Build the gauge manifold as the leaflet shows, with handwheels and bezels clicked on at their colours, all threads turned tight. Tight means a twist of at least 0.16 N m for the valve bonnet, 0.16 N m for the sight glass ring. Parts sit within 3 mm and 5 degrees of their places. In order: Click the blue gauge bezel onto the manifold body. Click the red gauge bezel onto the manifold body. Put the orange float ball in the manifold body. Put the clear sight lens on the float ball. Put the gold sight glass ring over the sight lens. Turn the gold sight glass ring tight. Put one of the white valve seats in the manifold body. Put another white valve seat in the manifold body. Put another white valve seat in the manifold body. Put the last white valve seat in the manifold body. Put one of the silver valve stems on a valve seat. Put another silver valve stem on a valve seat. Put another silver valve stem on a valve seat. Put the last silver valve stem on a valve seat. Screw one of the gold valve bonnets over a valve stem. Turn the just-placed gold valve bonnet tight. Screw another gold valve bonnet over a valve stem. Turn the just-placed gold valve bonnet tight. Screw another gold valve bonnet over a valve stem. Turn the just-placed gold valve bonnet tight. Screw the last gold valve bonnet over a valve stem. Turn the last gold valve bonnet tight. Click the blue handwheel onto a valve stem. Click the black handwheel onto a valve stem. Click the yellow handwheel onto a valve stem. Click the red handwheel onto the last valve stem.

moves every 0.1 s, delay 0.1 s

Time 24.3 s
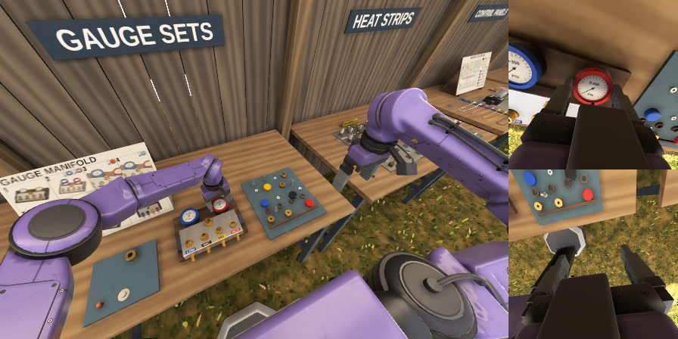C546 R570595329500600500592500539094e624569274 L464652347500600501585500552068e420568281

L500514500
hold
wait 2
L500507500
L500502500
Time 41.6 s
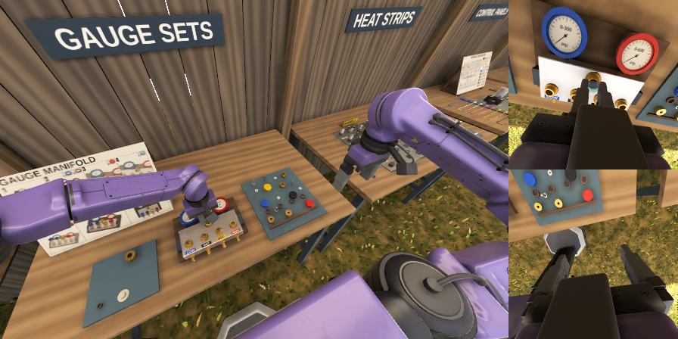C546 R570595329500600500592500539094e625569273 L457643325500600500588500548018e404553270

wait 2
L500501500
L499503500
L500505500
L500505500
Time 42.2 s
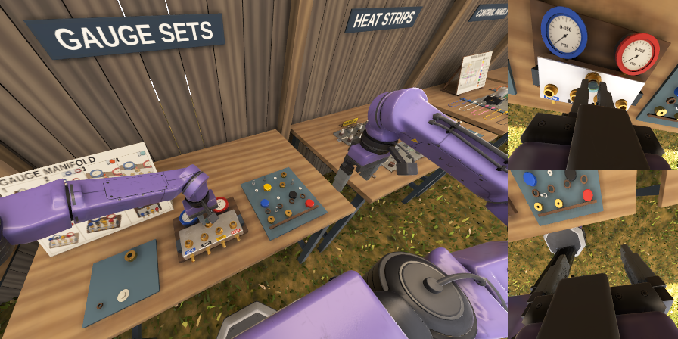C546 R570595329500600500592500539094e624569273 L456644325500600500588500548018e404553270

L500504500
hold
hold
hold
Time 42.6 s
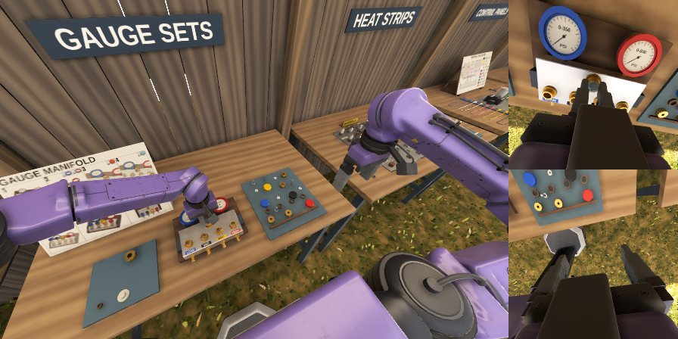C546 R570595329500600500592500539094e624569273 L456645325500600500588500548018e404554270

L500500500500500500525
hold
hold
hold
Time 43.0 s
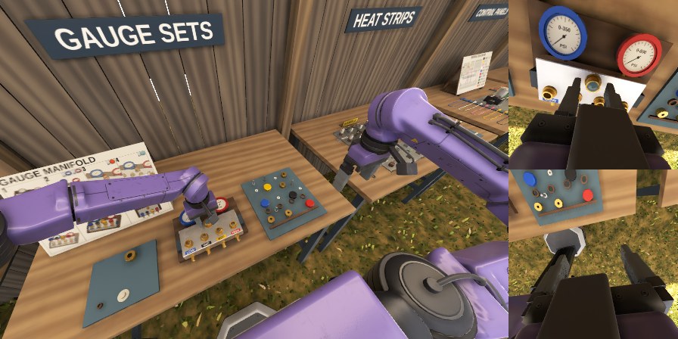C546 R570595329500600500592500539094e625569273 L456645325500600500588500548043e404554270

L496497498
L489490496
L476486490
L460487484
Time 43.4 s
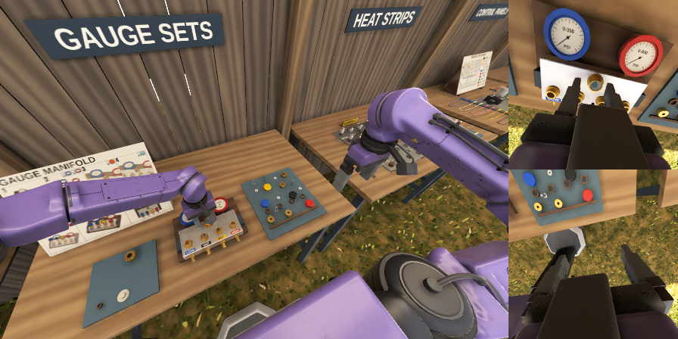C546 R570595329500600500592500539094e624569272 L453642324500600500588500548043e401552268

L448491479500501500500
L441495476
L440497476
L439499476500501500500
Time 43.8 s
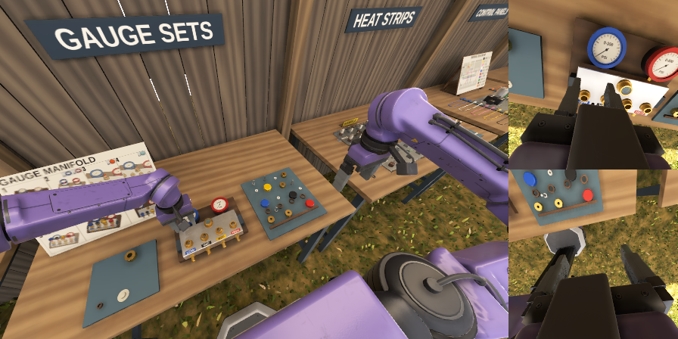C546 R570595329500600500592500539094e625569273 L434640316500600501588500547043e389549255

L439500476
L439502475499502500500
L439504475
L440508476
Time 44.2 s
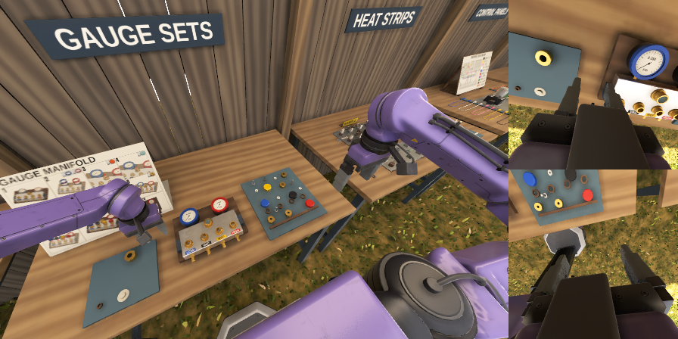C546 R570595329500600500592500539094e625569273 L413640308501600500589499546043e378550240

L444513477500501501500
L450518480500501501500
L461523484
L474525490
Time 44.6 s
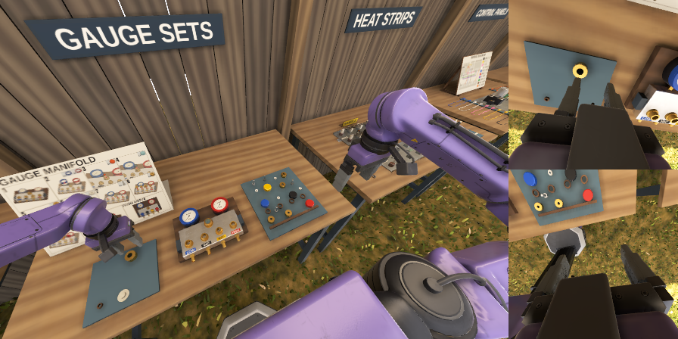C546 R570595329500600500592500539094e625569273 L395646301501600501589499545043e373554229

L486523495
L494516498
L499509500
L500504500
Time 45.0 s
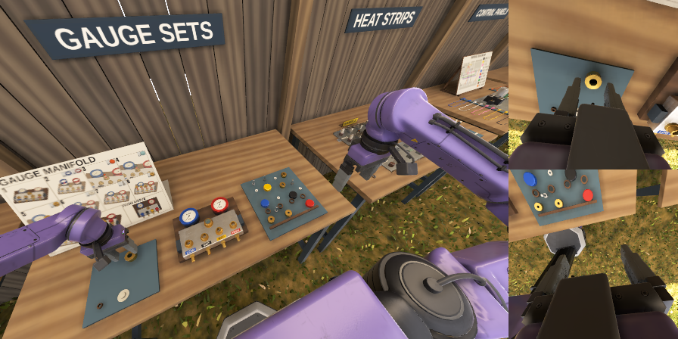C546 R570595329500600500592500539094e625569272 L391652300500600500589500545043e372557229

L500502500
L500501500
hold
hold
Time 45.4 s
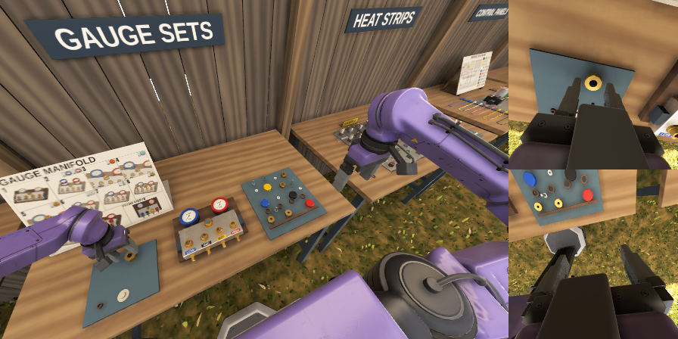C546 R570595329500600500592500539094e625569273 L392653300500600500589500545043e372557229

hold
L500507499
L501513499
L501517499
L500515500
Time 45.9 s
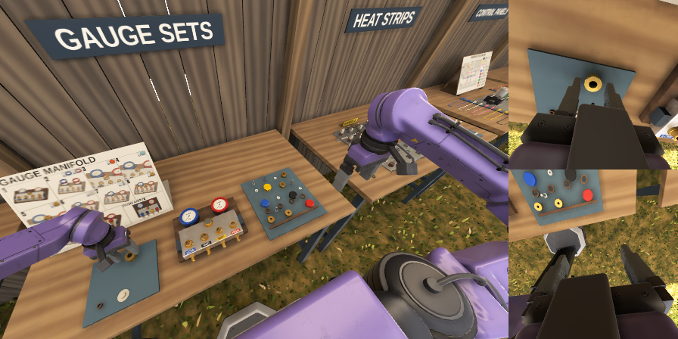C546 R570595329500600500592500539094e624569273 L392656300500600500589500545043e372558230

L500511500
L500506500
hold
hold
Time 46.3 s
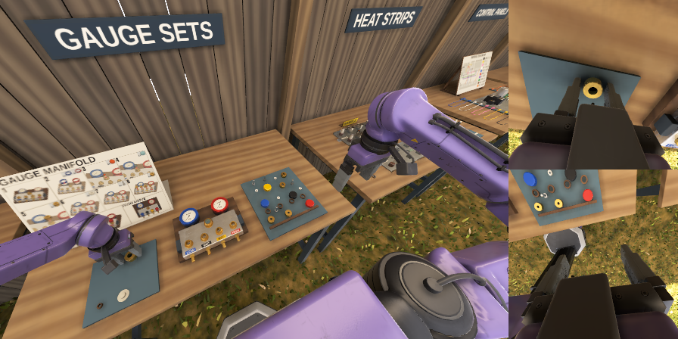C546 R570595329500600500592500539094e625569273 L392659300500600500589500545043e372559231

hold
L500500500500500500460
L500500500500500500460
L500500500500500500468
hold
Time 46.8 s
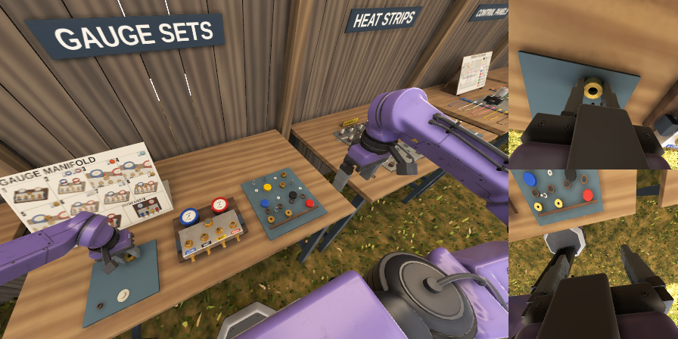C546 R570595329500600500592500539094e625569273 L392659300500600500589500545032e372559231

L501494500500498500500
L502482500500495500500
L506468503500489500500
L514457506500483500500
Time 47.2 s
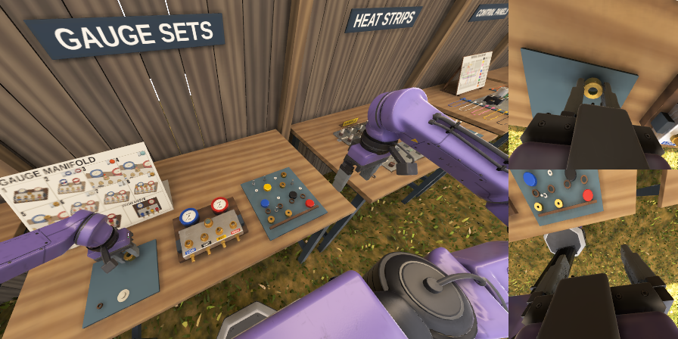C546 R570595329500600500592500539094e625569272 L392654300500600500587500550032e372557230

L525454510500479500500
L536459514500478500500
L545468518499478500500
L550478521499477500500
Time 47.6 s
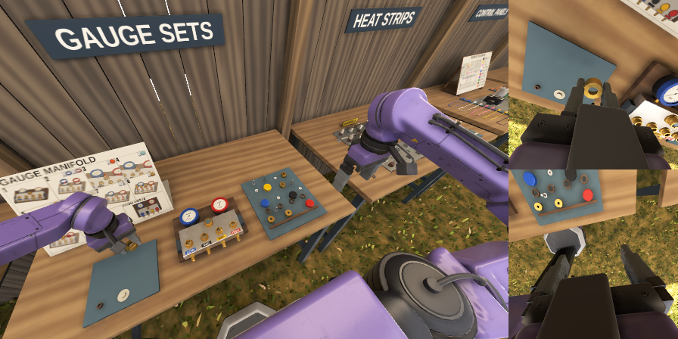C546 R570595329500600500592500539094e625569273 L403640304500600500571500570032e375551233

L553486522500477500500
L555493522501477499500
L556497522501478499500
L556499522500477499500
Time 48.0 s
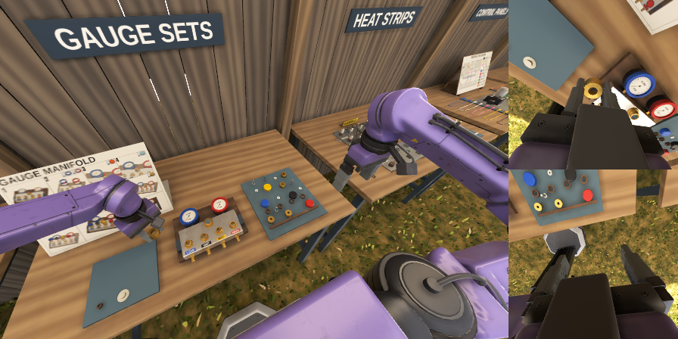C546 R570595329500600500592500539094e625569273 L422636312500600500549500587032e382548246

L555500522500477500500
L556502522500477499500
L555504522501478499500
L552506521501479499500
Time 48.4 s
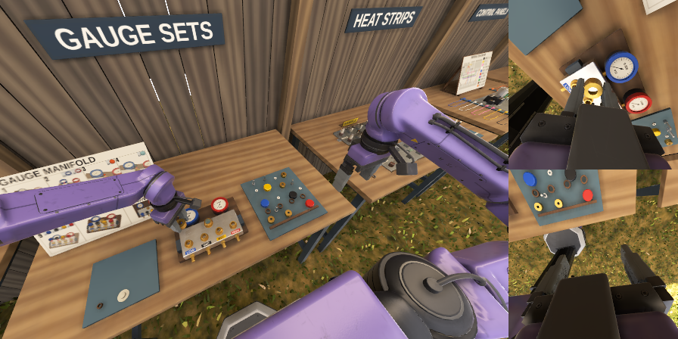C546 R570595329500600500592500539094e624569272 L442636319500600499523501597032e393549260

L545509519501481500500
L535512515501484500500
L522513509501489500500
L510511505
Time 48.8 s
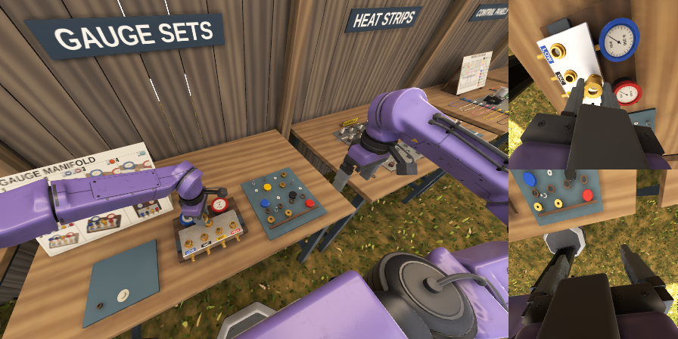C546 R570595329500600500592500539094e624569272 L455640325500600500503500600032e402552269

L502508501
L499505500
hold
L500501500
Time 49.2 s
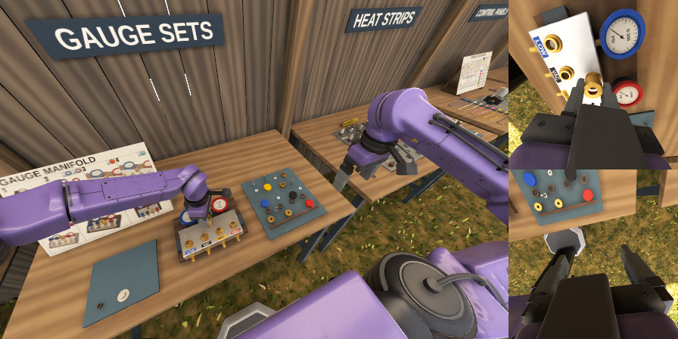C546 R570595329500600500592500539094e625569273 L456642325500600500501500600032e403554270

hold
hold
hold
L500501500
L500503500
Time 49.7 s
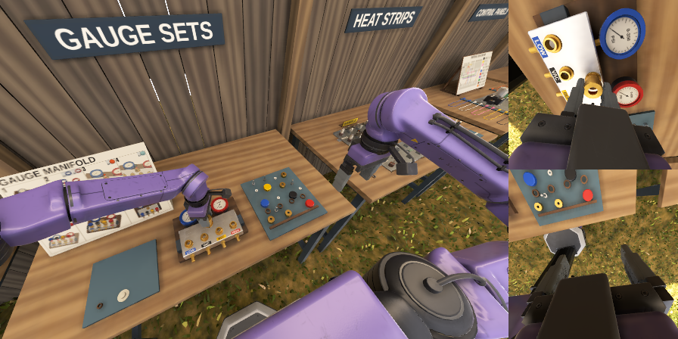C546 R570595329500600500592500539094e625569273 L456643325500600500501500600032e403554270

L500505500
L499506500
hold
hold
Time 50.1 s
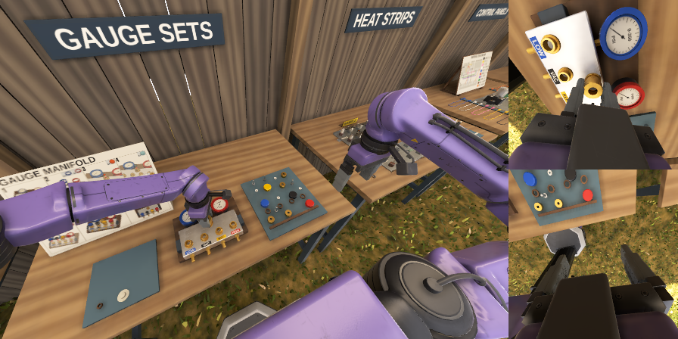C546 R570595329500600500592500539094e624569272 L456644325500600500501500600032e403555270

L500500500
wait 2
L500503500
L500506499
L500507499
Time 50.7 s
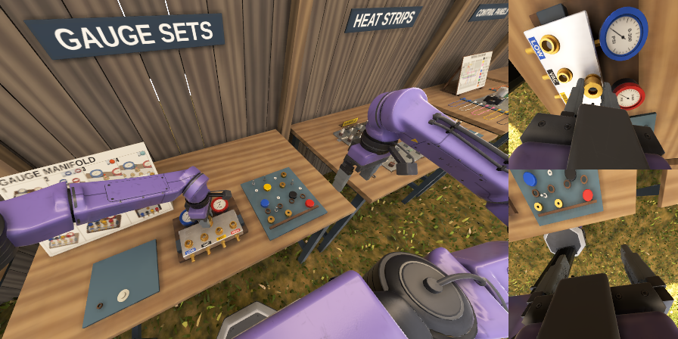C546 R570595329500600500592500539094e624569273 L456645325500600500501500600032e403555270

L500505500500503500500
L500502500500521500500
L500502500500542500500
L500502500500558500500
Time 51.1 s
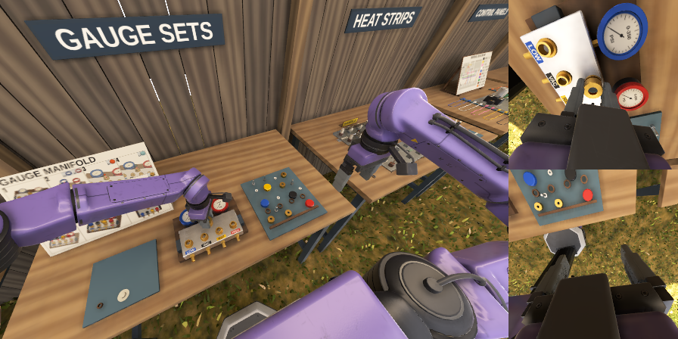C546 R570595329500600500592500539094e624569273 L456646325500600500522500598032e403556271

L500502500500563500500
L500502500500564500500
L500502500500565500500
L500501500500565500500
